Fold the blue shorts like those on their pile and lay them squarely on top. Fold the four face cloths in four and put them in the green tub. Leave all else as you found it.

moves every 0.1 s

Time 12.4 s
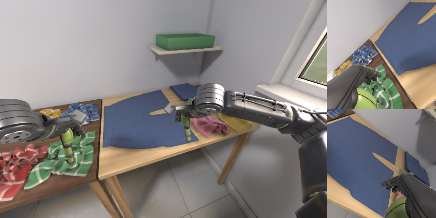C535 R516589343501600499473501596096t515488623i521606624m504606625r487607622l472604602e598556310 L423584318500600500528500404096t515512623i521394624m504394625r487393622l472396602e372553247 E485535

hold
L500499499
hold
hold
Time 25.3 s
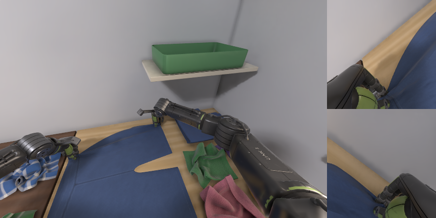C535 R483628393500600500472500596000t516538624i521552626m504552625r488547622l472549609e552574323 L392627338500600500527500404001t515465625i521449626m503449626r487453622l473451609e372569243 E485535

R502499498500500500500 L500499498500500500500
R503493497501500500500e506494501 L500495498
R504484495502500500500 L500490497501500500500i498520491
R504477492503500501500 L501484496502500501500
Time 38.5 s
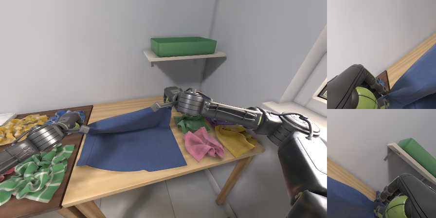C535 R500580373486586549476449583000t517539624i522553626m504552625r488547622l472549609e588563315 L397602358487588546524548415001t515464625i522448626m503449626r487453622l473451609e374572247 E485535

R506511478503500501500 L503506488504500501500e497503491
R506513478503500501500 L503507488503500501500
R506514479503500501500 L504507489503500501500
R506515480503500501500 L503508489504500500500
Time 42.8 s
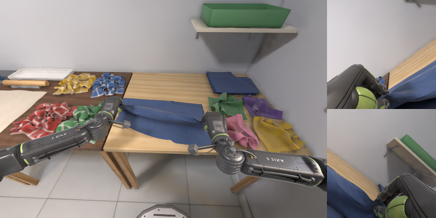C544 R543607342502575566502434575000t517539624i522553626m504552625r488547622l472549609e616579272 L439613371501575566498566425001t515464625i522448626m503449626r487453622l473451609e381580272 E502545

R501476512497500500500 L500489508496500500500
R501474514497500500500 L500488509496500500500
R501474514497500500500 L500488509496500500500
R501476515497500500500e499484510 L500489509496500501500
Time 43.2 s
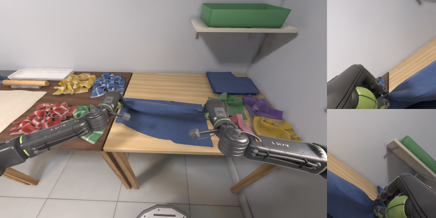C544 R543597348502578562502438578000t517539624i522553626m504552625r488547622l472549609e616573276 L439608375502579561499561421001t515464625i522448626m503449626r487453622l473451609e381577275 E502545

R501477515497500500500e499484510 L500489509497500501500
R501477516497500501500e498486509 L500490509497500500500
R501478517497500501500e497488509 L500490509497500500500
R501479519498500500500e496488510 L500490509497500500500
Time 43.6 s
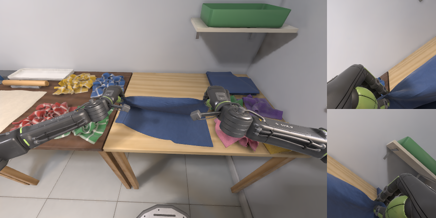C544 R543588355501581558502442581000t517539624i522553626m504551625r488547622l472549609e615567280 L439605379501582557498557418001t515464625i522448626m503449626r487453622l473451609e383574278 E502545

R501480519498500500500 L500491509498500500500e503492508
R501479520497500500500 L500491509498500500500e504491509
R502480521497500500500 L500492509498500501500
R502481522498500500500 L500492509498500501500
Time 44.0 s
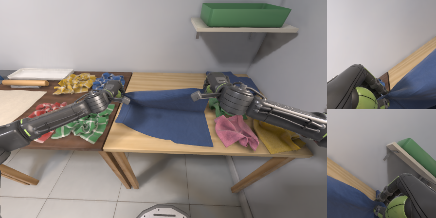C545 R543580365501584554502446584000t517539624i522553626m504551625r488547622l472549609e612562285 L439601383501584554498554416001t515464625i522448626m503449626r487453622l473451609e384571282 E502545

R501482522498500500500 L500492509498500500500
R502484523497500500500 L500492509498500500500
R502485523497500501500 L500493510498500500500
R502486524498500501500 L501494510497500500500
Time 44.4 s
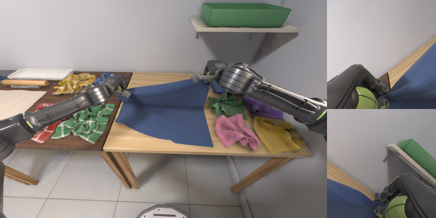C545 R543574375501586550502450586000t517539624i522553626m504551625r488547622l472549609e608558289 L439599387502586551498551414001t515464625i522448626m503449626r487453622l473451609e386568285 E502545

R502488524498500500500 L500494510
R502489524498500500500e489490511 L500494511498500501500
R502490525498500500500 L500495512497500501500
R503491526498500500500 L501495512497499500500
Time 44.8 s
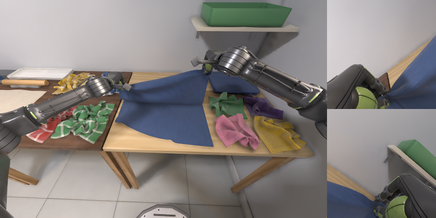C545 R543569386501588547502453588000t517539624i522553626m504551625r488547622l472549609e603553294 L439596392501588547498547412001t515464625i522448626m503449626r487453622l473451609e389566289 E502545

R502492526498500500500 L501494511498499500500
R502494521 L501495509498500500500
R502496514499501500500 L500497506e506494506
R502497507 L500497503
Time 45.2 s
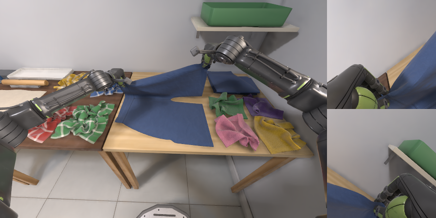C545 R544567395501590544502456590000t517539624i522553626m504551625r488547622l472549609e597552298 L440596396501590544498544410001t515464625i522448626m503449626r487453622l473451609e392564292 E502545

L500497500
hold
hold
hold
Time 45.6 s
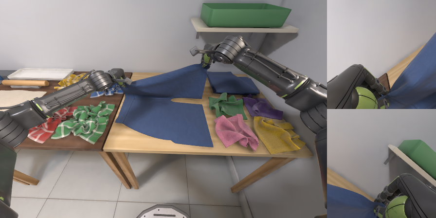C545 R544568396501590544502456590000t517539624i522553626m504551625r488547622l472549609e596552299 L440596397501590544498544410001t515464625i522448626m503449626r487453622l473451609e392564292 E502545

hold
hold
hold
hold
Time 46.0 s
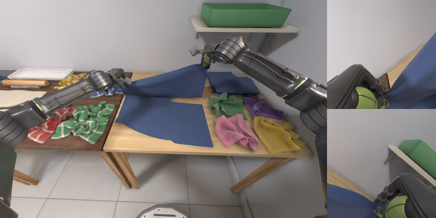C545 R544568396501590544502456590000t517539624i522553626m504551625r488547622l472549609e596552299 L440596397501590544498544410001t515464625i522448626m503449626r487453622l473451609e392564292 E502545

hold
hold
hold
hold
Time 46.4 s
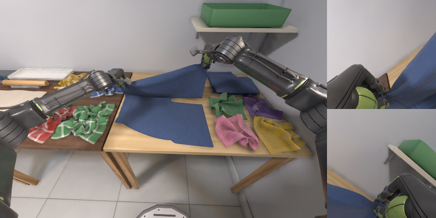C545 R544568396501590544502456590000t517539624i522553626m504551625r488547622l472549609e596552299 L440596397501590544498544410001t515464625i522448626m503449626r487453622l473451609e392564292 E502545

hold
hold
hold
hold
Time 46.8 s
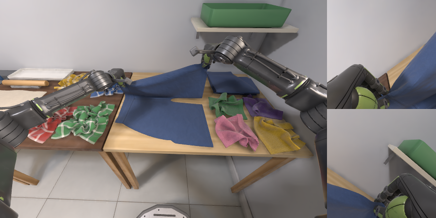C545 R544568396501590544502456590000t517539624i522553626m504551625r488547622l472549609e596552299 L440596397501590544498544410001t515464625i522448626m503449626r487453622l473451609e392564292 E502545

hold
hold
hold
hold
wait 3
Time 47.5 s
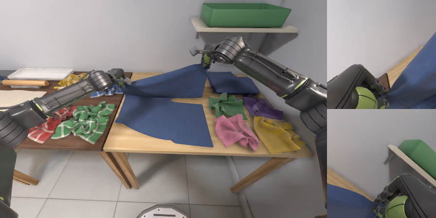C545 R544568396501590544502456590000t517539624i522553626m504551625r488547622l472549609e596552299 L440596397501590544498544410001t515464625i522448626m503449626r487453622l473451609e392564292 E502545

R500503497 L500501498
R500509495501500500500 L500503496
R501515492 L500504495501500500500
R500517489501500500500 L500505493
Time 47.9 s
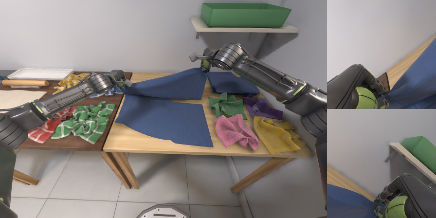C545 R544573394501589545502455589000t517539624i522553626m504551625r488547622l472549609e598554298 L440598396501589545498545411001t515464625i522448626m503449626r487453621l473451609e392565291 E502545

R499517488502499500500 L500506492502500500500
R500517487502500500500 L500506491502500500500
R500515485502500500500 L500505491502500500500
R499513484502500500500 L500505490502500500500
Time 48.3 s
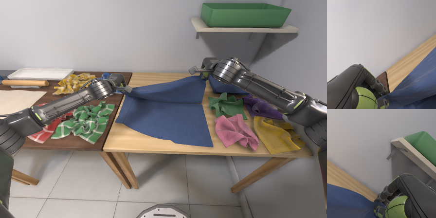C545 R544580388501588548502452588000t517539624i522553626m504551625r488547622l472549609e602559294 L440601392501588548498548412001t515464625i522448626m503449626r487453621l473451609e390568289 E502545

R499511482502500500500 L500504489503500500500
R499510480503500499500 L499505488503500500500
R499509479503500499500e511504490 L500505488503500500500
R500509479503500500500 L500504487503500500500
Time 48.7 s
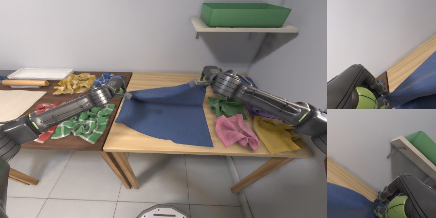C545 R543584380502586552502448586000t517539624i522553626m504551625r488547622l472549609e606562291 L440603388501586551498551414001t515464625i522448626m503449626r487453621l473451609e387571285 E502545

R500509479503500500500 L500504487503500500500
R499510478502500500500 L500504488503500500500
R499511479502500500500 L500505488502500500500e495502493
R499511481502500500500 L500504488502500500500
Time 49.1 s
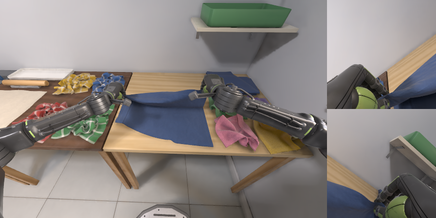C545 R543589372501584555502445583000t517539624i522553626m504551625r488547622l472549609e609566286 L440605383501584555498555416001t515464625i522448626m503449626r487453621l473451609e385573282 E502545

R499512481502500500500 L500504489502500500500
R500512481502500500500 L499505489503500500500
R500512481502500500500 L499505489503500500500
R500512481502500499500 L500504489502500499500
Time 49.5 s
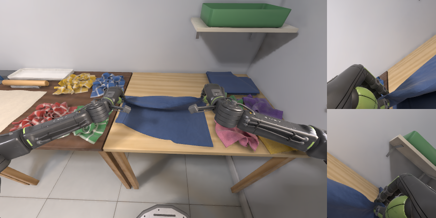C545 R543595364501582558502442582000t517539624i522553626m504551625r488547622l472549609e612570282 L439608379501581558498558419001t515464625i522448626m503449626r487453621l473451609e383575278 E502545

R499513482502500500500 L501504489502500499500
R499513482503500500500 L500505490502500500500
R500513482 L500505491502500500500
R500514482502500500500e504506492 L500505490503500500500
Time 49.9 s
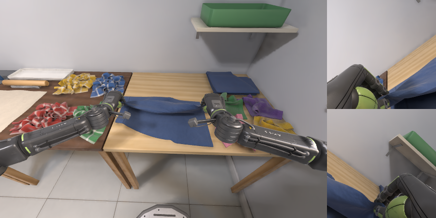C545 R543601356501580560502440580000t517539624i522553626m504551625r488547622l472549609e614574278 L440610375502580560498560420001t515464625i522448626m503449626r487453621l473451609e382577276 E502545

R499514483502500500500 L500505490
R499514483502500500500 L500506491502500500500
R499514484502500500500 L499506492502500500500
R500515484502500499500 L499506492502500500500
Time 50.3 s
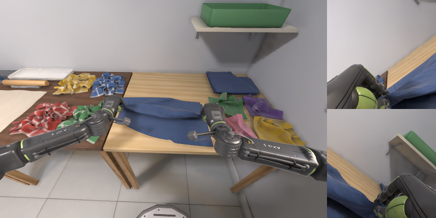C544 R543607350501578563502437578000t517539624i522553626m504551625r488547622l472549609e615578275 L440613371502578563498563422001t515464625i522448626m503449626r487453621l473451609e381579273 E502545

R500515483502500499500 L500506492503500500500
R500515484502500500500 L500506492
R499516484503500500500 L500507492502499500500
R499516485 L500506493502499499500e500503497
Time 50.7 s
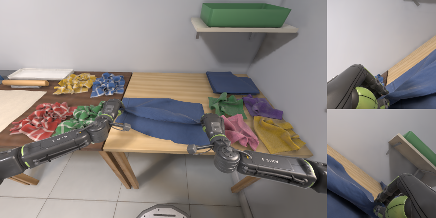C544 R543614343502575566502434575000t517539624i522553626m504551625r488547622l472549609e615582271 L440616368501575566499566425001t515464625i522448626m503449626r487453621l473451609e381582270 E502545

R499512488502500500500 L501505494502500500500e499501498
R500508491 L500503496
R500505495 L500502497
hold
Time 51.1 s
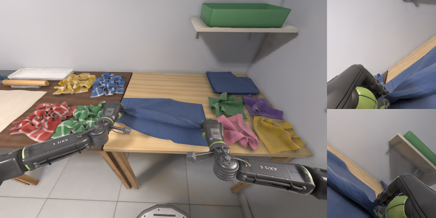C544 R543618340502574567502433574000t517539624i522553626m504551625r488547622l472549609e615585269 L440618367501574567498567426001t515464625i522448626m503449626r487453621l473451609e380582270 E502545

R500499499
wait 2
Rm500491496 Li497520491
Rt501521491i498487495m500497498r499504500l499504501 Lt503475489i498513494m501505496r500495501l498495501
Rt499501498i499504499m500510500r499513501l498513502 L500498499t501495497i499496499m501491499r499483502l497485502
Rt499483500i500518499m501517500r499521500l500524501 Lt500514500i499481500m501483500r499475500l499478501
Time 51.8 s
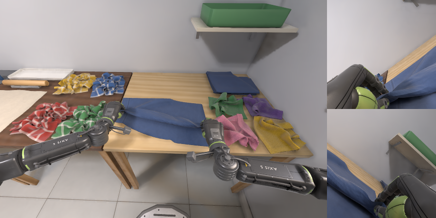C544 R543618340502574567502433574001t516540623i521556626m504556625r487555622l470557610e615585269 L440618367501575567498567425004t515463624i521445626m503444626r487443623l470442611e380582270 E502545

Rt499478501i500518500m500522501r499523501 Lt500519500i499481499m501478500r500479500l501481500
Rt499479501i500515499m500516500r501514499 Lt500521500i499484499m501484499r501490499
Rt500490500i500508499r501508499l501507499 Lt500509500i500491499m500492499r501495499l502493499
Rt500498500i500503499m500502500 Lt500502500i500497500l501495499
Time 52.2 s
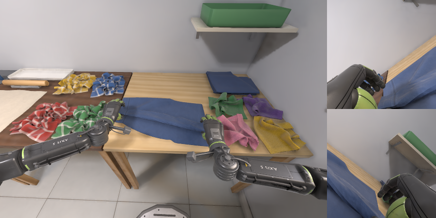C544 R543618340502574567502433574041t515519624i521573625m504575625r487573622l472575610e615585269 L440618367501574567498567426042t515483624i521426625m504425625r487427622l472426610e380582270 E502545

Ri500502500 Lt500498500
hold
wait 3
R500498499
L500498499
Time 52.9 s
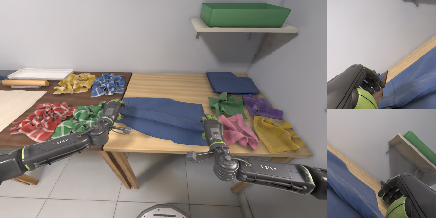C544 R543617340502574567502433574040t515519624i521574625m504574625r487574621l472577609e615585269 L440618367501575567498567425040t515481624i521426625m504425625r487426621l473423609e380582270 E502545

hold
hold
hold
R500498499 L500498499
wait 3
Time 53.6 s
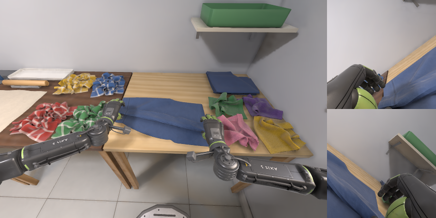C544 R543617340502574567502433574040t515519624i521574625m504574625r487574621l472577609e615585269 L440617367501575567498567425040t515481624i521426625m504425625r487426621l473423609e380582270 E502545

R500499495e501498500 L500499495
R500499491e502497499 L500498490
R500499486 L500498485
R500498483499500500500 L499498482499500500500
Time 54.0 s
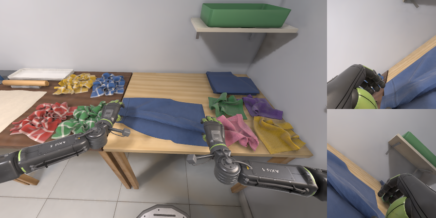C544 R543617337502574567502433574040t515519624i521574625m504574625r487574621l472577609e616585268 L440617364501575567498567425040t515481624i521426625m504425625r487426621l473423609e379582268 E502545

R499498482 L499498481
R500498483498500500500 L500498482498500500500
R500498484498500500500 L499497483498500500500
R500497485497500500500 L499497484498500500500
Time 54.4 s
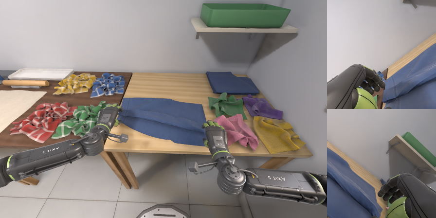C544 R543617330502576565502435576040t515519624i521574625m504574625r487574621l472577609e617585266 L439617356501576565498565424040t515481624i521426625m504425625r487426621l473423609e376580264 E502545

R499497486497500500500 L500497484497500500500
R499497487497500500500 L500497485497500500500
R499496487497500500500 L499495486497500500500
R500495489497500500500 L500494487496500500500
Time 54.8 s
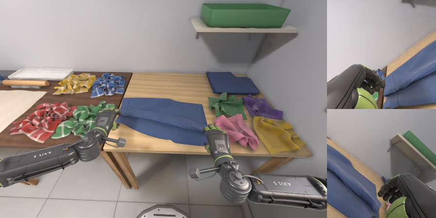C544 R542616324502579561502439579040t515519624i521574625m504574625r487574621l472577609e618585265 L439616349501579562499562421040t515481624i521426625m504425625r487426621l473423609e374577261 E502545

R500496493 L500491488496500500500
L500490490496500500500
L500493494
hold
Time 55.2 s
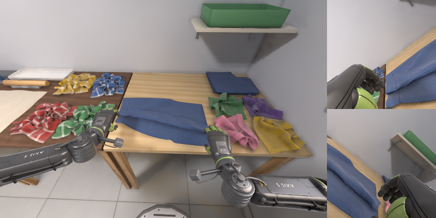C544 R542615322502580560501440580040t515519624i521574625m504574625r487574621l472577609e618585264 L439613345501582557499557418040t515481624i521426625m504425625r487426621l473423609e373574260 E502545

hold
hold
hold
R498496506497500501500t500494500i500506500m500506500r500506500l500506500e499495509 L503496504497500501500t500506500i500494500m500494500r500493500l500494500
R495493514494500501500t500485500i500515500m500515500r500514500l500515499 L506493509495501501500t500515500i500485500m500485500r500486501l500488500
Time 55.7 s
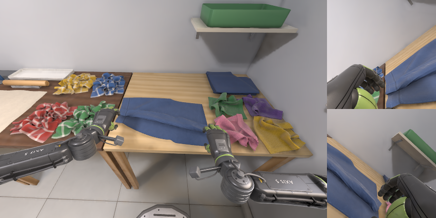C544 R541614324501582558502442582046t515517624i521577625m504577626r487577622l472580610e618584266 L440611347501583555498555417046t515483624i521423626m504422625r487422621l473420609e373574261 E502545

R493490522491500501500r500514500 L509489514492501501500r500486500
R490489527488500501500i500509500 L511487518490500501500e510494525
R489489528487500501500 L512488518489500501500l500497499
R489491526487500500500 L513492517488500501500l500497499
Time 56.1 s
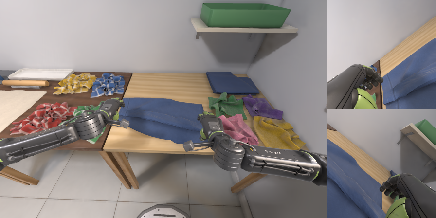C544 R537611335501591542502458591070t515504624i521589625m504589625r487589622l472592608e613580276 L444608353500591541498541409070t515496624i521411625m504411625r487411621l472410609e377573270 E502545

R490493523487500500500 L513495516488500500500
R490495522487500501500 L513496516488500500500
R490497522487500501500e485489522 L513497517488500501500
R489497523487500501500 L514498517487500501500
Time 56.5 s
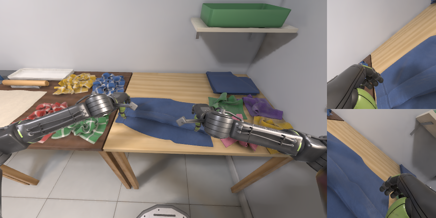C544 R532609344501597523502477597070t515504624i521589625m504589625r487589622l472592608e606576286 L450607361500597523498523403070t515496624i521411625m504410625r487410621l472408608e384572282 E502545

R489497522487500501500 L514499517487500501500
R490497521487500501500 L514499517487500501500
R491497519487500501500 L514499515487500501500
R491498517487500501500 L513499514487500501500
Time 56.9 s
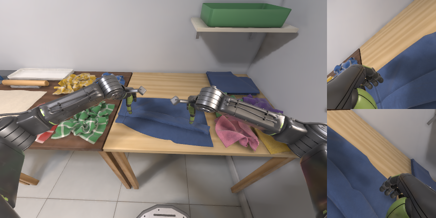C545 R527609352500600502503498600070t515504624i521589625m504589625r487589622l472592608e598573294 L456608367500600502498502400070t515496624i521411625m504410625r487410621l472408608e394570293 E502545

R491498515487500501500 L513500512487500501500
R492498513488500501500 L512501510487500500500
R493499510488500500500 L511501507488500500500e523492516
R494501506488500500500 L510502505488500501500
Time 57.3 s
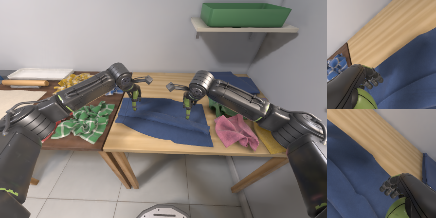C545 R524609357500598482502518598070t515504624i521589625m504589625r487589622l472592608e589570300 L461609371500598482497482402070t515496624i521411625m504410625r487410621l472408608e405567301 E502545

R495511502488500501500 L509511502488500501500
R497522501489500501500 L508520499489500501500
R498525499492500500500 L506522498492500501500
R498521498494500500500 L504518498494500500500
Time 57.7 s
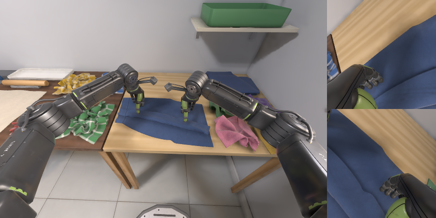C545 R522618356499594467502533594070t515504624i521589625m504589625r487589622l472592608e583572302 L464617370499594467497467406070t515496624i521411625m504410625r487410621l472408608e413568305 E502545

R499512498 L502510498
hold
hold
hold
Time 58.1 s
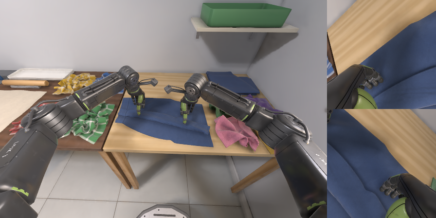C545 R522620356499594466502534594070t515504624i521589625m504589625r487589622l472592608e583574302 L464619370499594466497466406070t515496624i521411625m504410625r487410621l472408608e415569305 E502545

R500500497 L500500497
R500501494 L500501493
R500501491 L499501490
R500500489e505499498 L499500488
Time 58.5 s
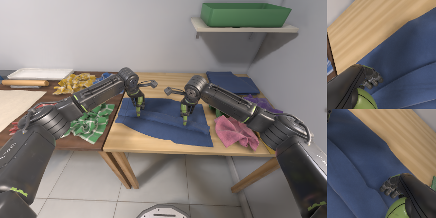C545 R522621354499594466502534594070t515504624i521589625m504589625r487589622l472592608e584575301 L464620367499594466498466406070t515496624i521411625m504410625r487410621l472408608e413570304 E502545

R500499488 L500499487
R500499488 L499499487
R501500487 L498499487
R502499486 L498499487
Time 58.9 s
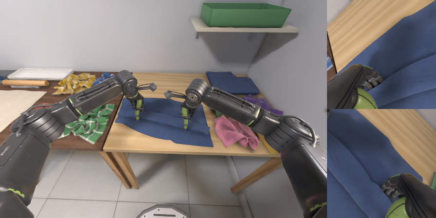C545 R522621349499594466502534594070t515504624i521589625m504589625r487589622l472592608e587575300 L463620362499594466498466406070t515496624i521411625m504410625r487410621l472408608e409571302 E502545

R502498486 L498499488
R502498486 L497499488
R503499486 L496499489
R503499486 L496499489
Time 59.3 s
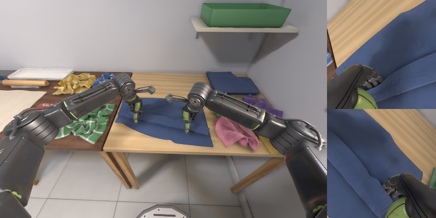C545 R523621343499594466502534594070t515504624i521589625m504589625r487589622l472592608e590576298 L462620357499594466497466406070t515496624i521411625m504410625r487410621l472408608e405572300 E502545

R503499489 L497499491
R502498492 L498499494
R501499495 L499499497
L499499498
